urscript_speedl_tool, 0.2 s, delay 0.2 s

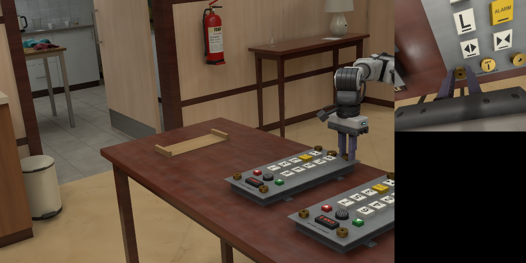R 401 532 1343, 0 100 0, -53 0 85, 24. Base. Camera 585, -2 30 95, 100 8 0

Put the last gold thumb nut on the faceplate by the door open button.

speedl(in_tool([0.001, 0.000, 0.003, 0.01, 0.00, 1.59]), a=5)
rq_move(214)
set_base([0.000, 0.000, 0.00])
